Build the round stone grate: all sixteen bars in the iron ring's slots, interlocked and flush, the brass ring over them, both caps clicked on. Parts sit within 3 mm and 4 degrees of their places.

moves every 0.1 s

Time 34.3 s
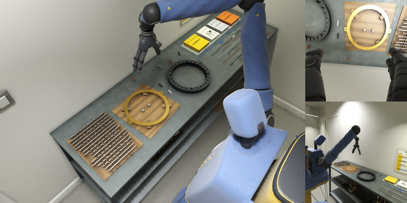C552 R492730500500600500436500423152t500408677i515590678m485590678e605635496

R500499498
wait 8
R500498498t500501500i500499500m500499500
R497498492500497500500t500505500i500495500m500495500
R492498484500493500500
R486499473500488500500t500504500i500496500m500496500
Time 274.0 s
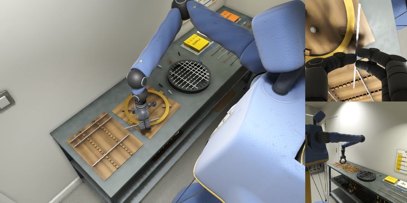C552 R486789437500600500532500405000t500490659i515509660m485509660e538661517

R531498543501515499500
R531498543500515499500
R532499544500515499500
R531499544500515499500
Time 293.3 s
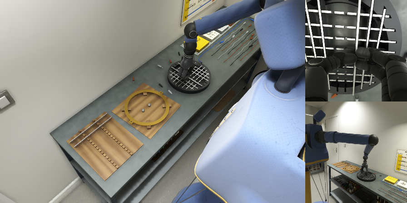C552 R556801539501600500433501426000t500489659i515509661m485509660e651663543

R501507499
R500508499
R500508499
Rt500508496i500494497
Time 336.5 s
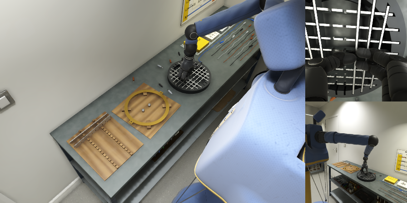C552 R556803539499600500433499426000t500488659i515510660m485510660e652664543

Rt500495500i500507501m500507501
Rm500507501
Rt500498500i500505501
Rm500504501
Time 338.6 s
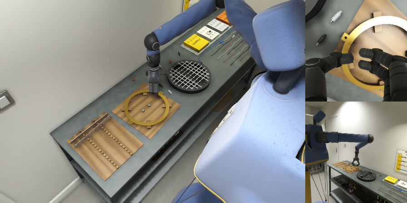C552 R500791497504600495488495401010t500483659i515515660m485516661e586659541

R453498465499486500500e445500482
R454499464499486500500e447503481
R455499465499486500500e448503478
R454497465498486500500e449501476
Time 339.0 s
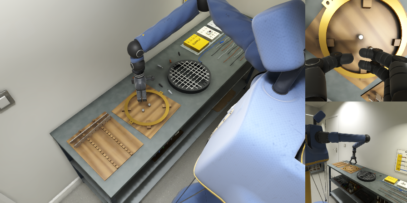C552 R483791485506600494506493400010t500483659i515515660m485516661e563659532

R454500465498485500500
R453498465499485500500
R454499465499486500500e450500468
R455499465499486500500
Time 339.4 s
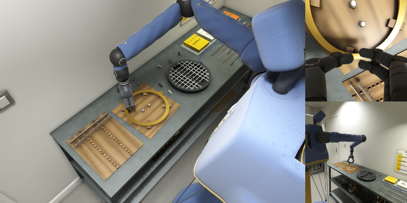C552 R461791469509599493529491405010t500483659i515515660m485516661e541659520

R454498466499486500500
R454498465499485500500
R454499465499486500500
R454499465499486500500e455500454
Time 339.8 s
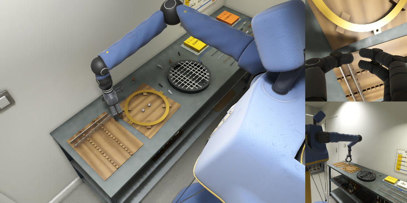C552 R442791454511599493548488413010t500483659i515515660m485516661e522660503

R454499465499486500500
R453499465499485501500
R455502466499486501500
R457505467499487500500
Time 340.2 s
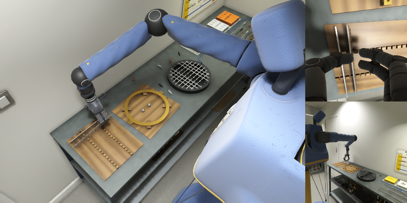C552 R423791440514599493565486426010t500483659i515515660m485516661e505660482

R465508472499489500500
R476511480500492501500
R487509490500496501500
R495505496
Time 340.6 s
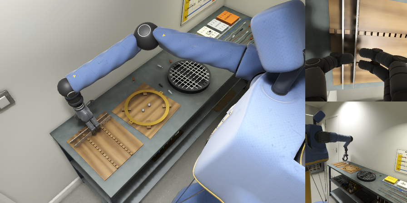C552 R411796432515599493574484434010t500483659i515515660m485516661e496665465

hold
R502499500501500501500
hold
hold
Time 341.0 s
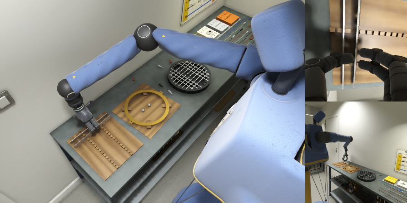C552 R411796431515599494574485434010t500483659i515515660m485516661e495665465

R502505499
R503510499
R503512499
R502509499
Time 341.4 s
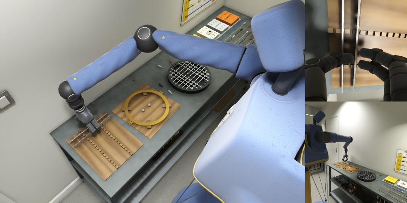C552 R412800431515599494574485434010t500483659i515515660m485516661e495668465

R502507498
R502505498
R502503499
R501502499
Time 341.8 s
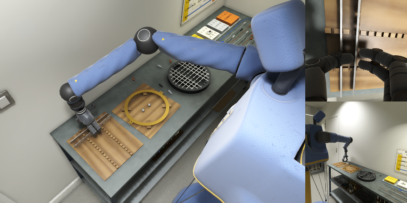C552 R412802431515599494574485434010t500483659i515515660m485516661e495669465

R501501499
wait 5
R501500500
hold
hold
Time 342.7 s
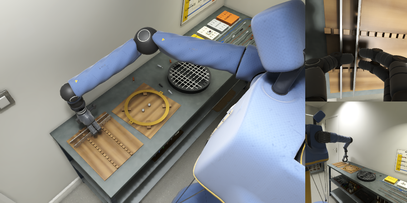C552 R412803431514599494574485434010t500483659i515515660m485516661e496670465

hold
Rt500504500i500495500m500494500
R501499499
Rt500504500i500495500
R501498499t500504500i500495500m500494499
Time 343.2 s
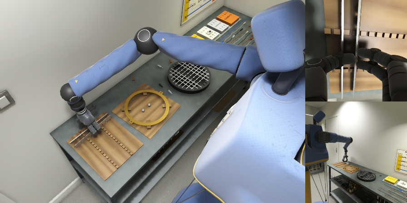C552 R412803431514599494574485434001t500487659i515511660m485511661e496670465

Rt500504500i500496500
Rt500499500i500500499m500499500
Rt500501498i500499498m500498498
hold
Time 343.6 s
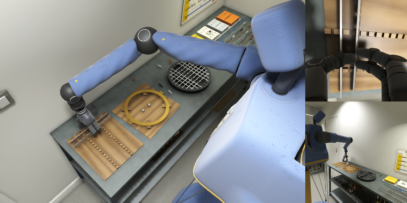C552 R413803431514599494574485434000t500488659i515509659m485509661e496670465

Rt500503498i500497499m500497498
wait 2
Rm500497499
Rt500503499i500497499
Rt500504498m500496498
hold
Ri500496498m500495498
hold
Rt500505497i500495497m500495497
R500499499
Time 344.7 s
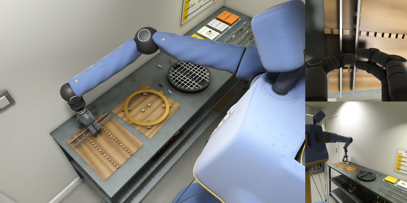C552 R413803431514599494574485434000t500488658i515508660m485508660e496670465

R500497500
R500495500
R500493500t500506497i500494497m500494497
R500492499
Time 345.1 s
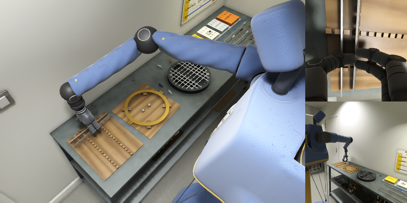C552 R412802432514599494574485434000t500488659i515508659m485508660e496669465

R500491499
R500493499
R500495500t500508496i500494497
hold
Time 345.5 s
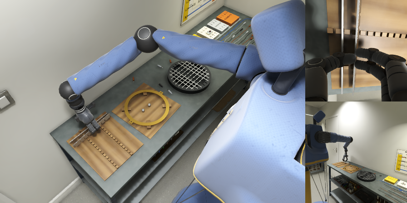C552 R412800432514599494574485434000t500488659i515508659m485508660e496668465

hold
hold
R501491499e498495497
R501483499e499490499
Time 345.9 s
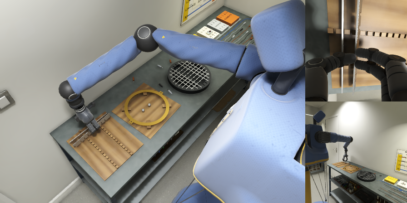C552 R412798432514599494574485434000t500489660i515507660m485508660e496667465

R501478499e499489501
R504479500e501490504
R513482508500503500500e508489517
R524486517500507500500
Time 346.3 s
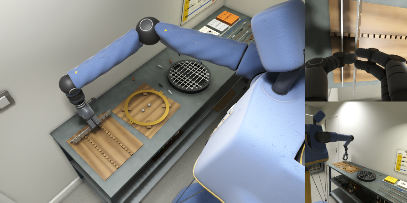C552 R415790434514599494572486432000t500489660i515507660m485508660e498660470

R536491527501510500500
R543494532501512500500
R546497534501513500500t500508494m500496498
R546498534501514500500e538500549
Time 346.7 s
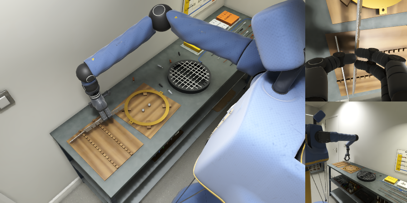C552 R432789447512599494559488420000t500489660i515507660m485508660e511658491

R546499533501514500500
R546498532501513500500
R546498532501513499500
R545498533501513499500e541499536
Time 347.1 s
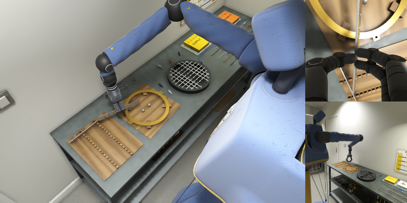C552 R451789462510599493542490410000t500489660i515507660m485508660e529658510

R545498533501513499500
R545498532501513500500
R545498532501514500500
R545499532501514499500e546502528
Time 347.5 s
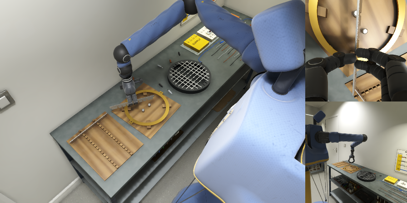C552 R470789476508599493524491403000t500489660i515507660m485508660e549658525

R545499533502513499500e547499527
R545498532502513500500i500494496m500496499e549500524
R545498532501513500500e552502523
R545498532501513500500e552501520
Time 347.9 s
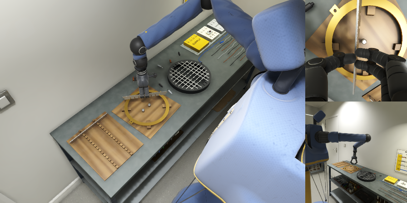C552 R489789490506600494505493400000t500488660i515507659m485508661e570657535

R545498533501513500500e551500518
R545499532502513500500e552501516
R544496532502513500500e552499513
R545500532502513499500e551496511
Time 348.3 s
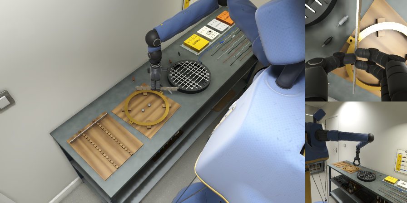C552 R508789505505600495486496401000t500488660i515507659m485508661e593657542

R544499533501514500500e555502509
R545499532501514500500e558506507
R545496533502513500500e557502505
R545498532502513500500e554502502
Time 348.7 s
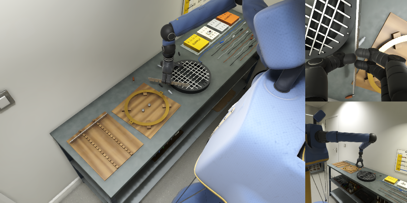C552 R527789519504600496467497406000t500488660i515507659m485508661e616657545

R543496532502513500500e553501500
R544498532502513500500t500509493m500497499e553502498
R545499532502513500500e552502496
R545498533501514500500
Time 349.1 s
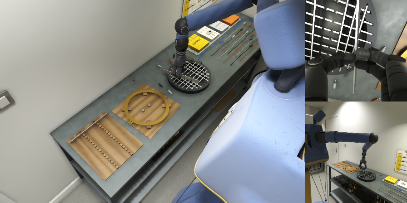C552 R545788533502600497450499414000t500489660i515508659m485508661e639657545

R545500532501514500500
R543502531502513500500
R537503527502511500500
R530506521502509499500
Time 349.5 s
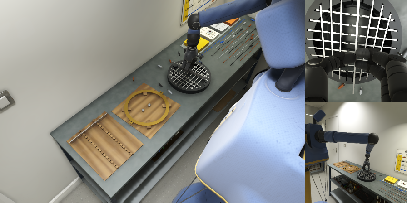C552 R562791546501600498435500424000t500489659i515508660m485508661e658659541

R518510512501505499500
R506511504e502503500
R501507499e498501501
R500501499501500500500e499502500
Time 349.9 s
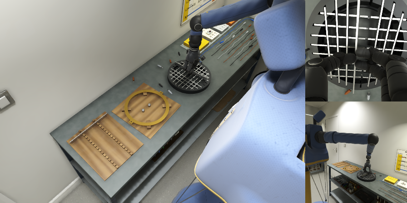C552 R565795549502600499433500426000t500489659i515508660m485508661e660661540

R500497499
hold
hold
hold
R499498498
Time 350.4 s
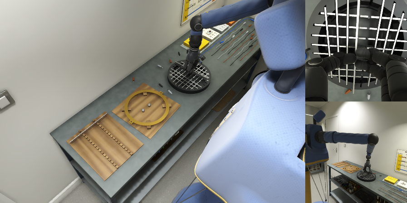C552 R565795549502600499433501426000t500489659i515508660m485508661e661661540

hold
R499497498
hold
hold
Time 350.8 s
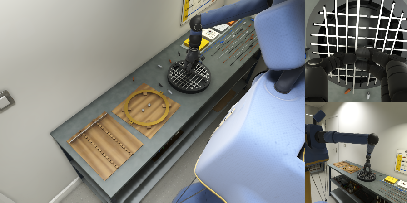C552 R565795548502600499433501426000t500489659i515508660m485508661e660661540

hold
R501499498501500501500
R501500498502501502500
R502500498502501503500
R501499498502501503500
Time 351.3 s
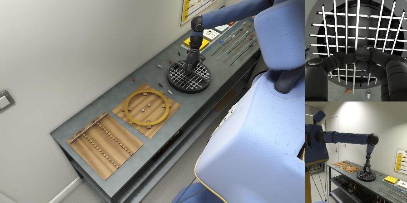C552 R565795548500600501432501426000t500489659i515508660m485508661e663661540

hold
hold
hold
R500499499
R500501498501500500500
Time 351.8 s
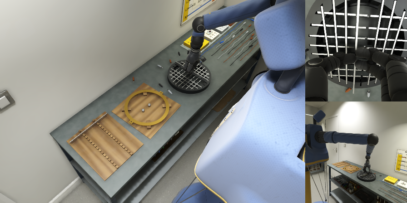C552 R565796548498600502432500427000t500489659i515508660m485508661e664661539

R500502498
R500502499
R500502500
R499501499
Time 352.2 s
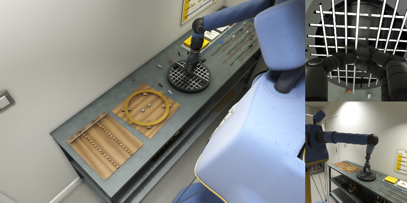C552 R565798548498600503432501427000t500489659i515508660m485508661e663662540

R499501498501500501500
R500502498502500502500
hold
Ri500494497m500495497
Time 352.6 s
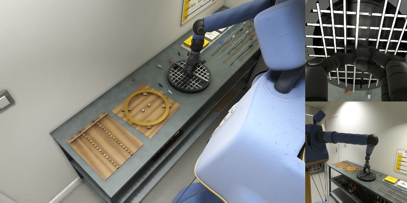C552 R565799548497600504432501427000t500489659i515508660m485508662e664663539

hold
hold
R500501499501500501500
R500505499501500502500
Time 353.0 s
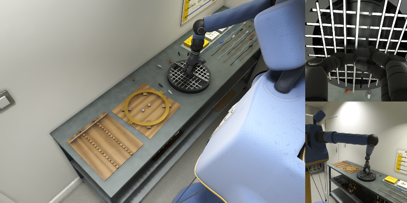C552 R565799548496600504432501427000t500489659i515508660m485508662e665663539

R501508498
R500507498
R500505499
R500502499501500500500
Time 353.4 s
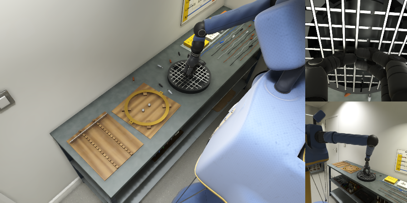C552 R565803548495600505432500427000t500489659i515508660m485508662e665665539

hold
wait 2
Rt500506496i500495498m500496498
Rt500502498i500498499m500499499
Rt500499500i500501500m500501500
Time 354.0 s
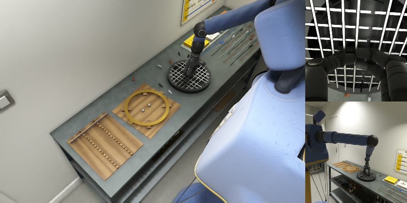C552 R565803548495600506432501427000t500489659i515508660m485508662e665665539

Rt500498500i500502500m500503500
Rt500496500i500504500m500504500
Rt500495500i500506500m500506500
R500499498i500507501m500507500
